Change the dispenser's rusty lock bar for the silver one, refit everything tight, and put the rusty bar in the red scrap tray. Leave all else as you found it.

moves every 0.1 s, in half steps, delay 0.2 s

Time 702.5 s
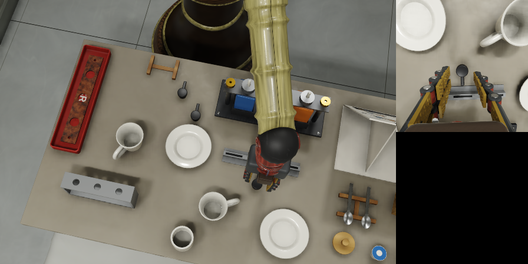C570 R546792327500600500402500521044e533678422

R500530502
R500520502
R499514504
hold
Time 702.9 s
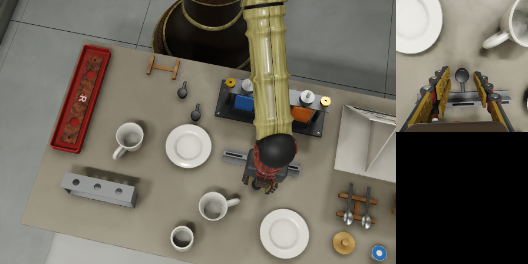C570 R546800327500600500402500522044e533683421

hold
R499494504500500500477
R499496504
hold
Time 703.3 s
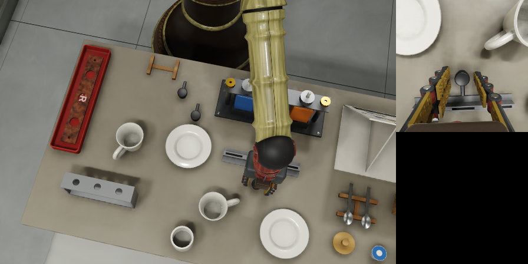C570 R546801327500600500402500522044e533684421

hold
hold
hold
hold
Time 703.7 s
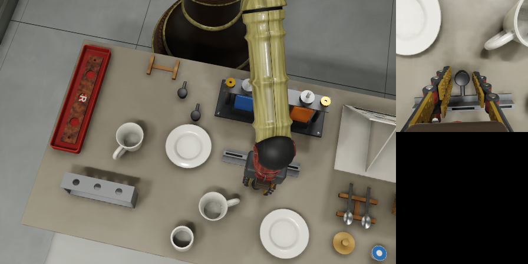C570 R546802327500600500402500522035e533684421

hold
hold
hold
R499486504
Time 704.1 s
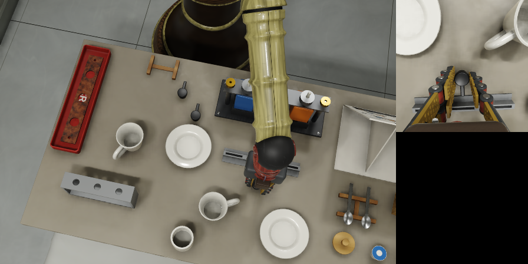C570 R546802327500600500402500522025e533684421

R499476504
R499454504
R499436504
R501414504
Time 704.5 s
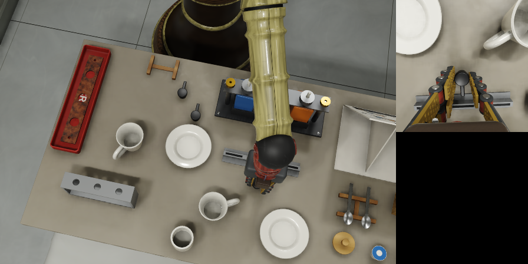C570 R546799327500600500402500522025e533683421

R502402511
R511404525
R524414544
R541430569
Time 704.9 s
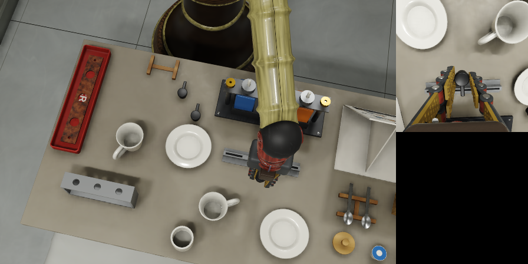C570 R547782328500600499402500522025e533672424

R554440586
R561450600
R565452605
R562452606
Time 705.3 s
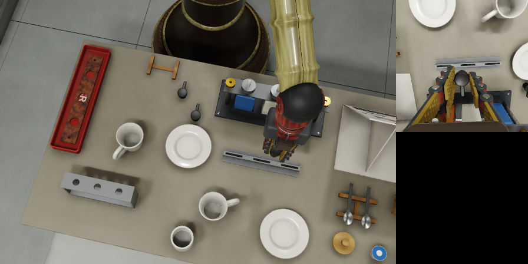C570 R556769342500600499402500522025e536653434

R561454604
R555458593
R549464581
R538470563
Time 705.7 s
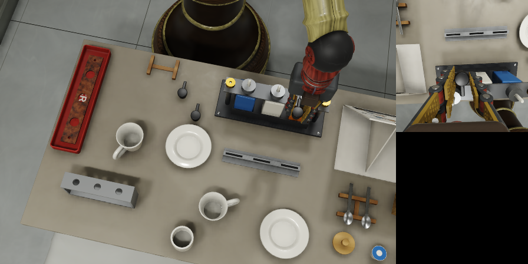C570 R570759365500600499402500522025e542634452

R527480546
R515492527
R507502514
R503504507
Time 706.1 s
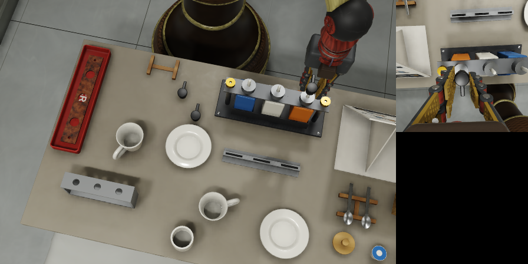C570 R576755375500600500402500522025e544629458

hold
hold
hold
hold
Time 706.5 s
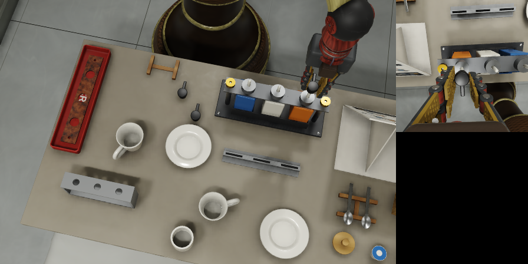C570 R576756375500600500402500522025e545629458

hold
R500502502
R498506502
R498508502
R500506502498498500500
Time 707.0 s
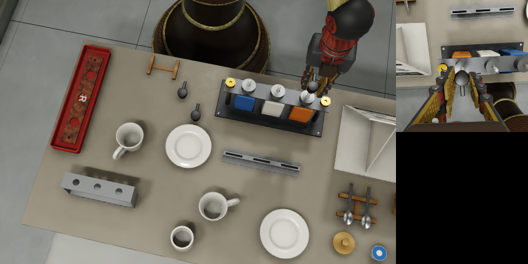C570 R576757376500600500402500522025e545630458

R499506504
R499508504
R499508504
R499508504
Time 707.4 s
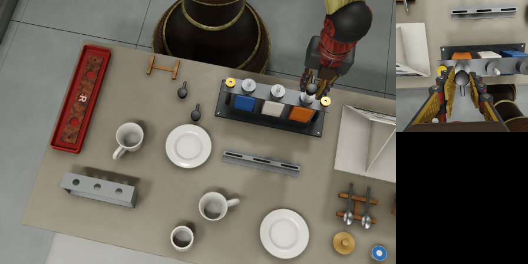C570 R576759375500600500402500521025e545630458

R499506504
R499510506
R499512506
R497514505
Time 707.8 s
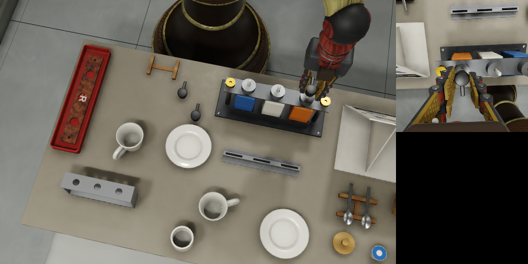C570 R576760375500600499402500521025e545631457

R497516505
R497520505
R499520506
hold
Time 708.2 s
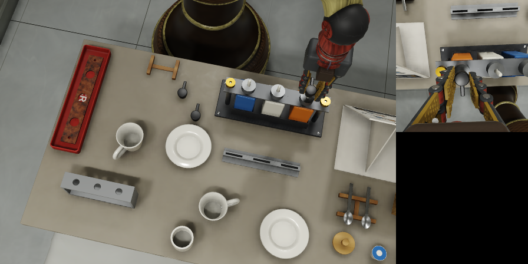C570 R576761375500600499402501521025e545631457

hold
R499506506
R499500504
R499496504
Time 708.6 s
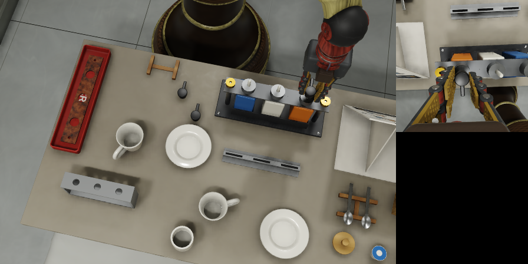C570 R576762375500600499402500521025e545632456

R499494504
R499492504
hold
hold
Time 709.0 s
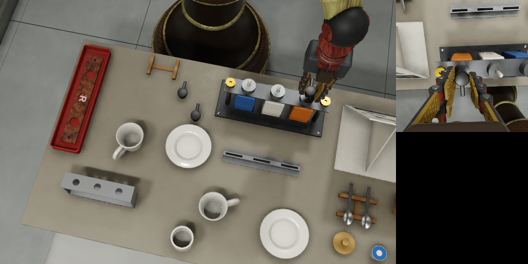C570 R576762375500600500402500521025e545632456

R499494504500500500517
R499496504
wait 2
R500498502
hold
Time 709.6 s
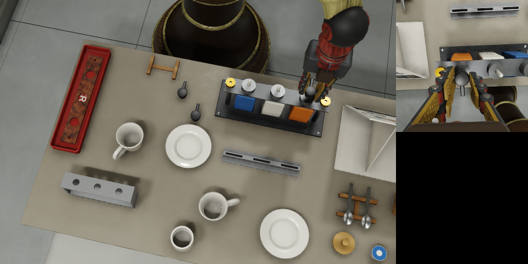C570 R576762375500600500402500521029e545632457

hold
hold
hold
R499488504
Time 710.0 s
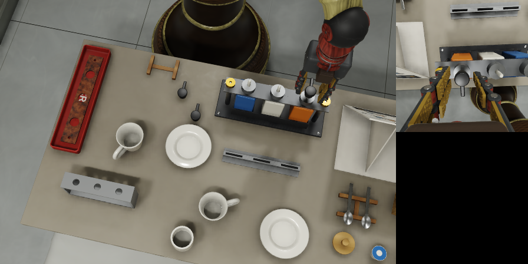C570 R576763375500600500402500521042e545632456

R499478504
R499464504
R497458504
R487466505
R472480509
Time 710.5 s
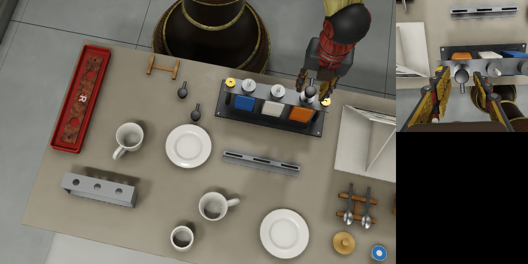C570 R576758375500600500402500521042e545629458

R453492513
R434494515
R414496523
R396496528
